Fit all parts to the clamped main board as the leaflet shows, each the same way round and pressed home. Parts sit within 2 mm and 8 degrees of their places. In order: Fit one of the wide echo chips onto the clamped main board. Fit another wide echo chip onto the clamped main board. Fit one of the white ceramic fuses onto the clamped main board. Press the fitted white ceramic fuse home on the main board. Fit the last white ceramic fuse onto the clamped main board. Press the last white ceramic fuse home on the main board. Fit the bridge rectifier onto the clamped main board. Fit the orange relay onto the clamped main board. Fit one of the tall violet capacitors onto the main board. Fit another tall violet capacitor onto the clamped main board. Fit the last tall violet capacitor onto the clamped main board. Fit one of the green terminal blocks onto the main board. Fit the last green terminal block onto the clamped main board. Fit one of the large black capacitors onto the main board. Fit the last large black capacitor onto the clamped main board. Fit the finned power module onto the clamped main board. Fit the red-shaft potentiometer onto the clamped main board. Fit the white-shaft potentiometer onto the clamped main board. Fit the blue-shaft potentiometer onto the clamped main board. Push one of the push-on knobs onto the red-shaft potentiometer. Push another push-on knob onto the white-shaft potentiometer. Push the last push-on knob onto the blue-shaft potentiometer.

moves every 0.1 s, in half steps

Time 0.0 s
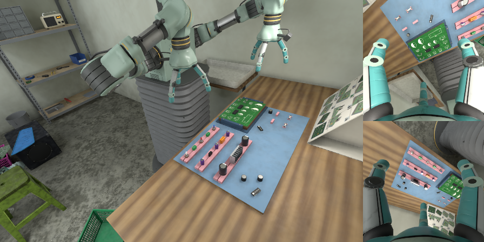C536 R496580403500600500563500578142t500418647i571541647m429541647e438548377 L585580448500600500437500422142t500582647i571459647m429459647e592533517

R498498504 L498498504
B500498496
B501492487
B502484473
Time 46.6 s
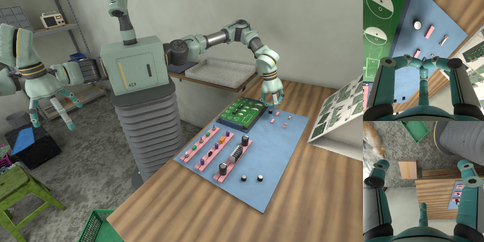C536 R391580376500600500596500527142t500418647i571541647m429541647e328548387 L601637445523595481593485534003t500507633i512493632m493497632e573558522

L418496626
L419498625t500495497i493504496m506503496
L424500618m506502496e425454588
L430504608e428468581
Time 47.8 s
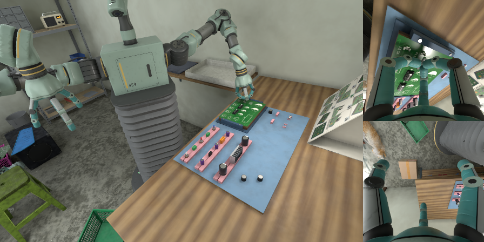C536 R392580375500600500596500527142t500418647i571541647m429541647e328548387 L580645479522596481593485534003t500507633i512493632m493497632e554548547

hold
hold
hold
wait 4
L501500503501500498500
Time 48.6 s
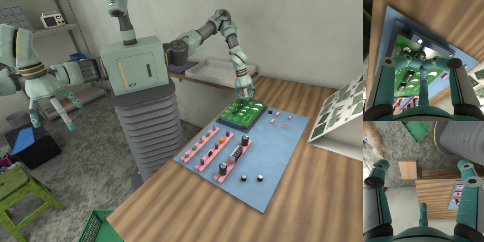C536 R391580376500600500596500527142t500418647i571541647m429541647e328548387 L580645479522596481593485534003t500507633i512493632m493497632e554549547

L500504504
L500508504
L501508503501500498500
L499508502
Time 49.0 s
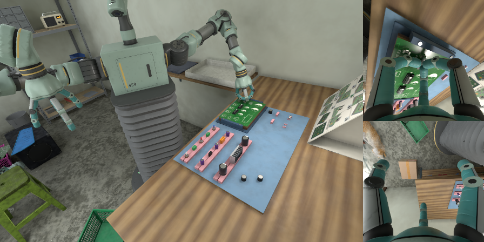C536 R391580376500600500596500527142t500418647i571541647m429541647e328548387 L581646480523596481593484534003t500507633i512493632m493497632e554549547

hold
L496502498
L495502496t500495496m506503495
L495502496499500502500i492505495m507503495
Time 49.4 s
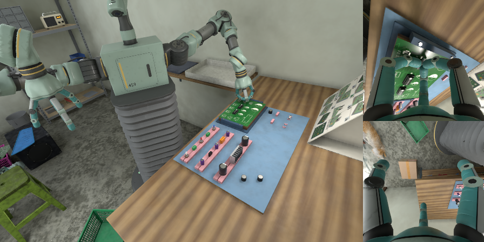C536 R391580376500600500596500527142t500418647i571541647m429541647e328548387 L581647479523595482593484534003t500507633i512493632m493497632e555550547

L495502496497500503500t500494495i491505494m508504494
L495502496t500493495
L496502498
L498504499
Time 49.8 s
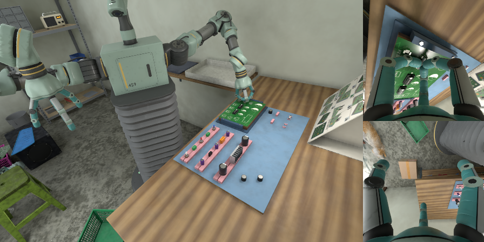C536 R391580376500600500596500527142t500418647i571541647m429541647e328548387 L580647479522595480593485534002t500507633i512494632m493497632e555550547

L499504502
L499504502
hold
hold
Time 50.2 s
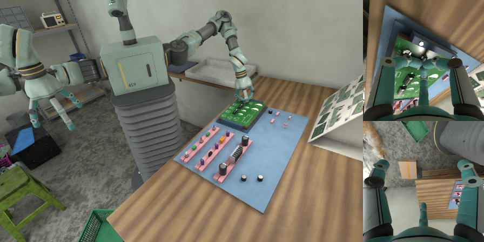C536 R391580376500600500596500527142t500418647i571541647m429541647e328548387 L580648479522595480593485534002t500507633i512493632m493497632e555550547

L499500502
L499498502t500497497i493504496m505502496
L499496502t500503499i497501499m499498499
Lt500507500i500500501m495496501
L499494502i501499501m495496501
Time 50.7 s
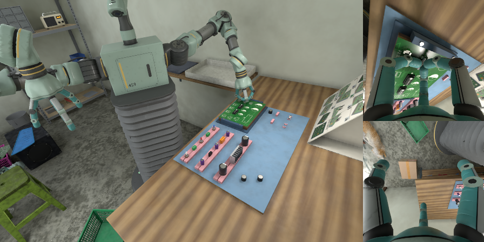C536 R391580376500600500596500527142t500418647i571541647m429541647e328548387 L580647479522596480593486534006t500510632i511493632m492496632e555550547

L500492500t500505501m495497501
L500488500t500502500m498498500
L500482500m499499500
L503480497
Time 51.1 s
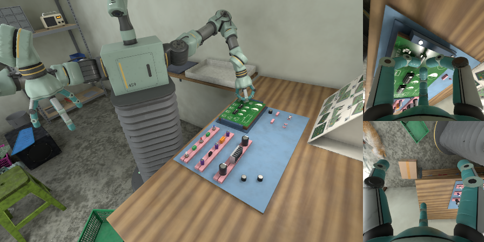C536 R391580376500600500596500527142t500418647i571541647m429541647e328548387 L580646479522596480593486534014t500515633i513492633m488493633e554550547

L509480493
L511490494
L509498493
L505508498
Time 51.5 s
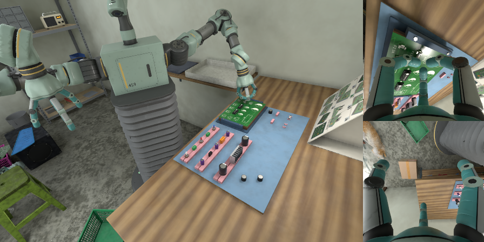C536 R391580376500600500596500527142t500418647i571541647m429541647e328548387 L582644478522596480593485534013t500515632i513492633m488493633e555549546

L500512500
L499516502
L497516501
L500514500
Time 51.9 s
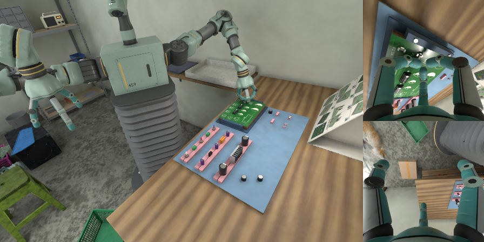C536 R391580376500600500596500527142t500418647i571541647m429541647e328548387 L582646478522596480593486534012t500515632i511494631m488493633e556550546

L500506500
L503492499i503498504
L503478499i504498505
L502476501i504497505
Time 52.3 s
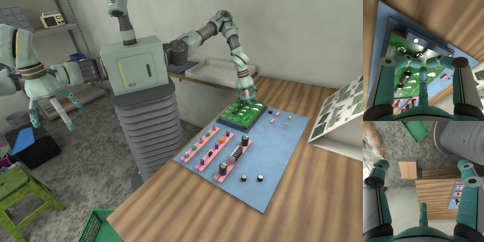C536 R391580376500600500596500527142t500418647i571541647m429541647e328548387 L582646477522596480593486534013t500515632i512493632m488493633e556550546

Li502498502
Li499500499
hold
hold
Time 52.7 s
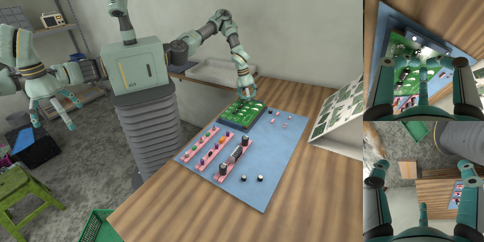C536 R391580376500600500596500527142t500418647i571541647m429541647e328548387 L582644478522596480593486534014t500515632i513492633m488493633e555549546

hold
hold
hold
L500500500
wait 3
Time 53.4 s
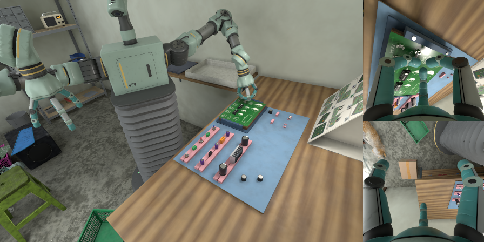C536 R391580376500600500596500527142t500418647i571541647m429541647e328548387 L583644477522596480593485534013t500515632i513492633m488493633e555549546

hold
L501486498
L507476494
L526464478
L550462458
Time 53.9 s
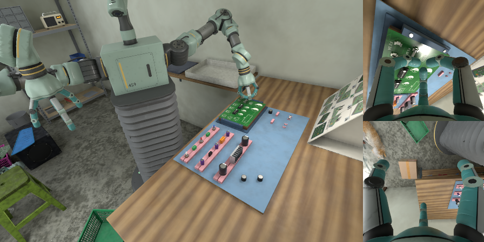C536 R391580376500600500596500527142t500418647i571541647m429541647e328548387 L584641476522596480593485534013t500515632i513492633m488493633e555548546

L579466433
L601474412
L616484401
L621492394
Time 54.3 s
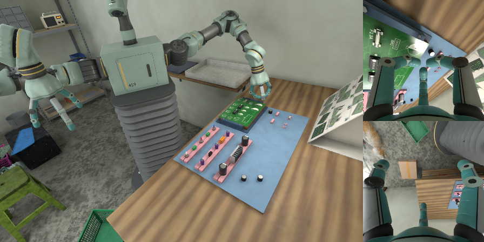C536 R391580376500600500596500527142t500418647i571541647m429541647e328548387 L599637463522596481593486534013t500515632i513492633m488493633e564551535

L618496397
L612500401
L601504412
L585510424
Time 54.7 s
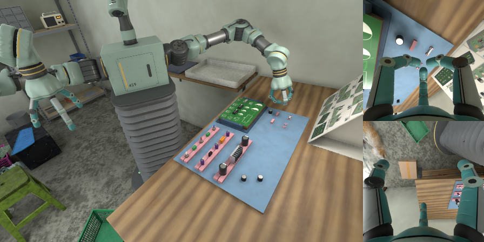C536 R392580376500600500596500527142t500418647i571541647m429541647e328548387 L618638447521596480593486534013t500515632i513492633m488493633e574561518

L557526450501500498500
L532538474
R497498503 L512536492
L503526499
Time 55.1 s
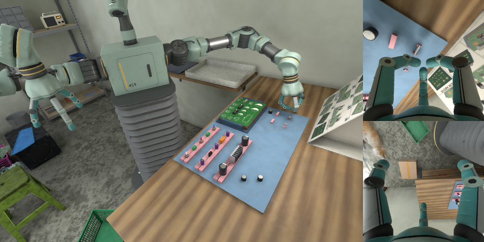C536 R392580376500600500596500527142t500418647i571541647m429541647e328548387 L626643440521596481593486534013t500515632i513492633m488493633e578567510

L499514502
L497508501
hold
hold
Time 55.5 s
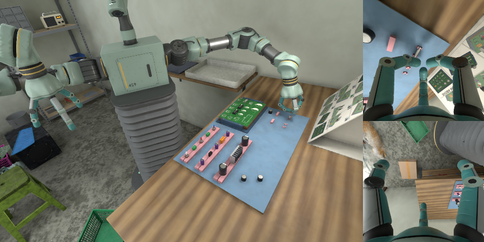C536 R391580376500600500596500527142t500418647i571541647m429541647e328548387 L626645440522596481593486534013t500515632i513492633m488493633e578568509

hold
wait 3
L497494503
hold
hold
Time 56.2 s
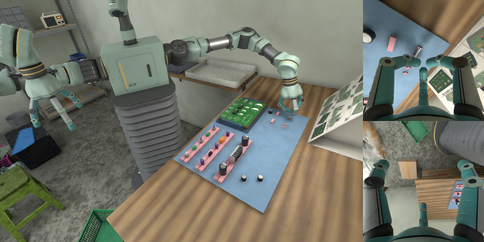C536 R392580376500600500596500527142t500418647i571541647m429541647e328548387 L626645440522596481593486534013t500515632i513492633m488493633e578567509

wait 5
L497502501
L497512501
L497528501
L497538501
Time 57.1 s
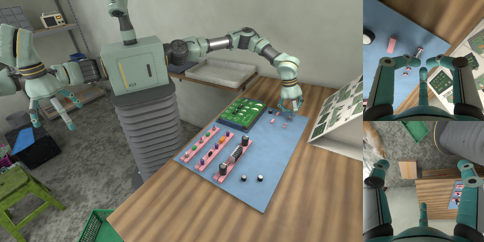C536 R392580376500600500596500527142t500418647i571541647m429541647e328548387 L626647440522596481593486534013t500515632i513492633m488493633e578568509

L497542501
L497538501
L497530501
L499518502
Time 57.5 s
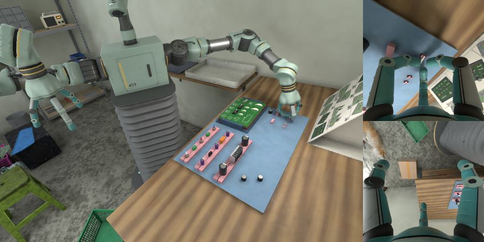C536 R392580376500600500596500527142t500418647i571541647m429541647e328548387 L626654440522596481593486534013t500515632i513492633m488493633e579570507

hold
hold
hold
hold
Li495503500m504502501
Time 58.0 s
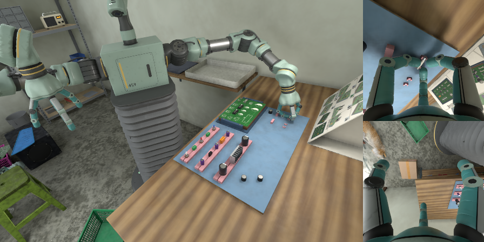C536 R391580376500600500596500527142t500418647i571541647m429541647e328548387 L626655440522596481593486534013t500515632i513493633m488493632e579570506

hold
Li500500499
Lm505502500
Lm505502500
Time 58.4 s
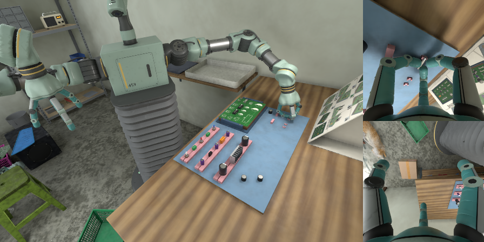C536 R391580376500600500596500527142t500418647i571541647m429541647e328548387 L626655440522596481593486534009t500514632i512493632m492496632e579570506

Lm504502500
Lm502501500
Lt500498499i496502498m503501497
Lt500497499i495503497m503502496
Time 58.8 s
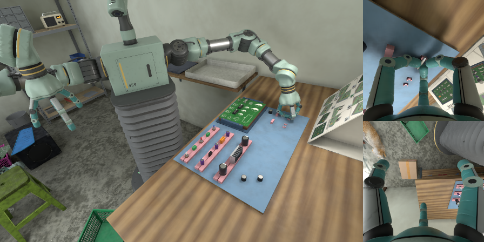C536 R391580376500600500596500527142t500418647i571541647m429541647e328548387 L626655440522596481593485534006t500513631i512493632m494497632e579570506

hold
hold
Lm504500498
L497492501
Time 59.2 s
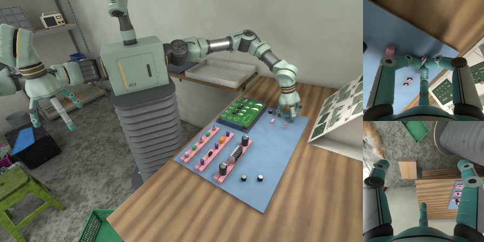C536 R391580376500600500596500527142t500418647i571541647m429541647e328548387 L626656440522596481593486534005t500512631i511494631m493498632e579570506

L497480501
L495458502
L491434507t500498500i495503498m505501497
L474416522t500498499i494503497m506501496
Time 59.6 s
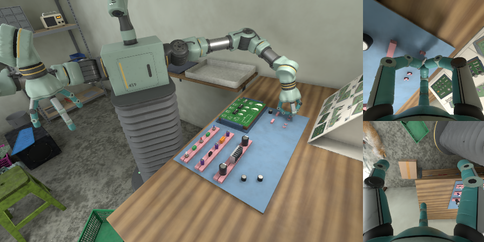C536 R392580376500600500596500527142t500418647i571541647m429541647e328548387 L625649440522596481593485534004t500511631i511494632m493498632e578569508

L450410544t500497499e477450566
L423422568m507502496e464436587
L400444587e453434600
L386466598t500497498i493504496m507502495
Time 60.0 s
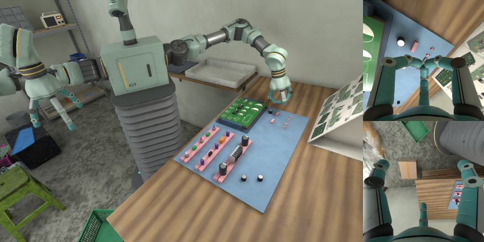C536 R391580376500600500596500527142t500418647i571541647m429541647e328548387 L613637451523595481593485534004t500511631i511494632m494499632e573559521

L379484602t500496497i492504495m508502494
L378492604i491505494m509503493
L376498603
L381498601
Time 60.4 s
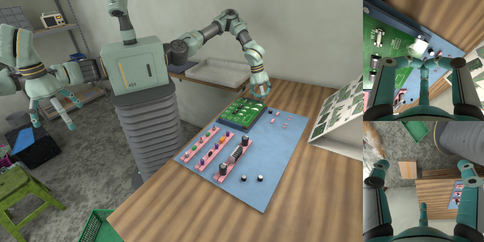C536 R391580376500600500596500527142t500418647i571541647m429541647e328548387 L594636468523595481593485534003t500511631i511495631m494499632e562548537

L385500596t500497498i492504496m507501495e422466580
L397504588i493503497m506501496
L409512575
L432522556
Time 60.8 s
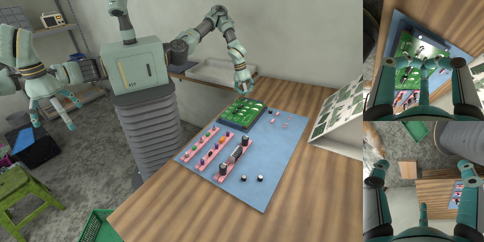C536 R391580376500600500596500527142t500418647i571541647m429541647e328548387 L577638482523595481593485534003t500511631i511495632m494500632e550543550

L459536533t500498498
L483540515
L496534505
L498520504
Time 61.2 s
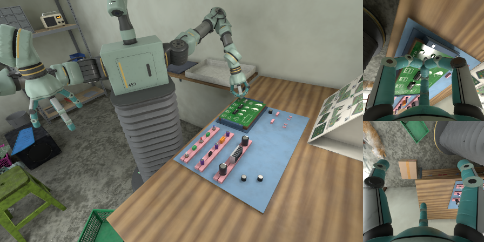C536 R391580376500600500596500527142t500418647i571541647m429541647e328548387 L574644485522596481593485534004t500511631i511495632m494500632e548546552

L498510504
hold
hold
hold
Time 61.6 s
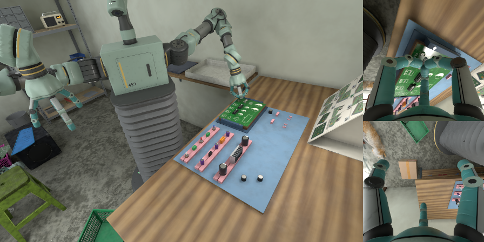C536 R391580376500600500596500527142t500418647i571541647m429541647e328548387 L574645485522596481593485534004t500511631i511495632m494500632e548547552

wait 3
L500498500
L500500500
hold
hold
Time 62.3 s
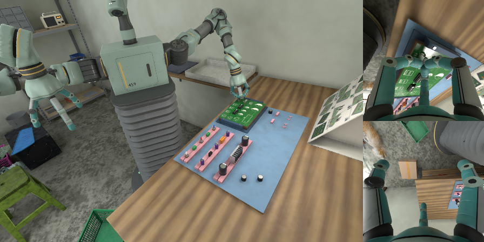C536 R391580376500600500596500527142t500418647i571541647m429541647e328548387 L574645485522596481593485534004t500511631i511495632m494500632e549547552

hold
hold
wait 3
L497500503498492499500
L497502503497486501500
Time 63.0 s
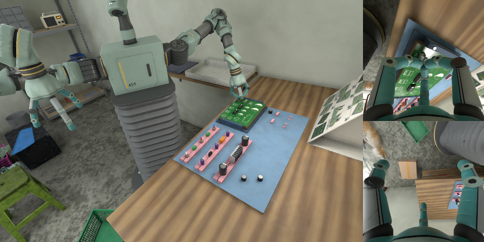C536 R391580376500600500596500527142t500418647i571541647m429541647e328548387 L574645485522596481592486536004t500511631i511495632m494500632e549548552

L497504503500486500500
L498502504501490498500
L498504504
L500506504
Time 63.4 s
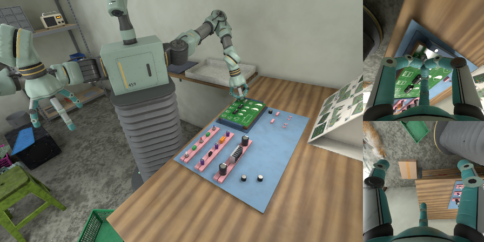C536 R391580376500600500596500527142t500418647i571541647m429541647e328548387 L574646485524595482590485541004t500511631i511495632m494500632e549550552

L499506502
L500504500
L499502497
L496502498t500496498i493503496m507501495
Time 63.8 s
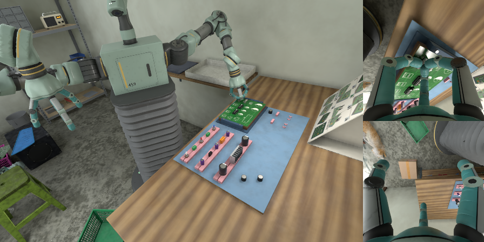C536 R391580376500600500596500527142t500418647i571541647m429541647e328548387 L574647485524595482590485541004t500511631i511495632m494500632e549550552

L495502496499500502500t500496497i492504494m508502494
Lt500495497i491504494
L494502498
L496502498m508502494
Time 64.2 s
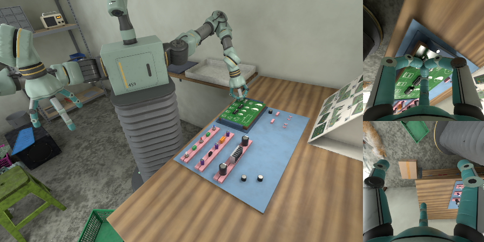C536 R391580376500600500596500527142t500418647i571541647m429541647e328548387 L574648485524596482590485541003t500511631i511495631m495500632e550551552

L497504501499500502500
hold
L499504502
hold
hold
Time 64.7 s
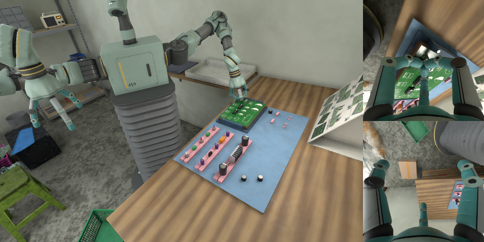C536 R391580376500600500596500527142t500418647i571541647m429541647e328548387 L573648485523596482590486541003t500511631i511495631m495500632e550551552

L499500502t500496498i492503496m507501495
L499498502t500499499i496501498m501498498
Lt500502501i500499500m495494500
L499496502t500503501i501498501m493493501
Lt500504502i501498502
L499494502i501497502m496497501
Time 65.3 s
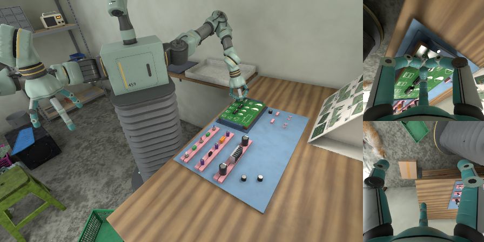C536 R391580376500600500596500527142t500418647i571541647m429541647e328548387 L573648485523596482590486541011t500514632i512494632m489494632e550551552

L499488502t500501501i501498501
L499482502
L507478499i500501500
L513478495
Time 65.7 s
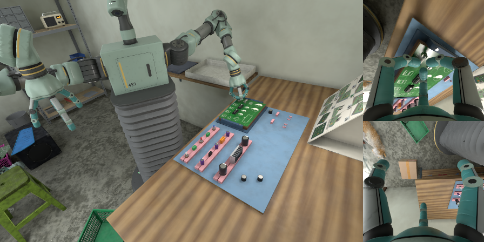C536 R391580376500600500596500527142t500418647i571541647m429541647e328548387 L574646485523596482590486541014t500515633i513492633m487492632e549549552

L514488493
L510498496
L505508498
L502512501
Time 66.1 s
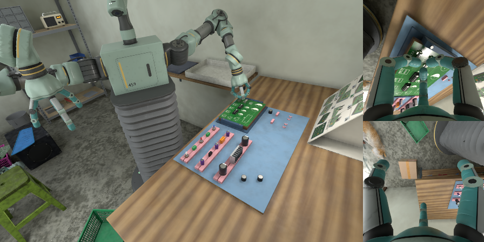C536 R391580376500600500596500527142t500418647i571541647m429541647e328548387 L576645484523596482590486541014t500515633i512493633m487492632e550549551

L500514500
L499516502
L500514500i502499502
L502508501i503498503
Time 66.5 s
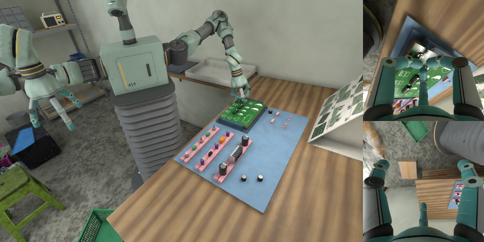C536 R391580376500600500596500527142t500418647i571541647m429541647e328548387 L576647484523596482590486541011t500515633i510495629m487492632e551550551

L502492501i504497504
L502478501i505496505
L502478501i505496505
L499482502
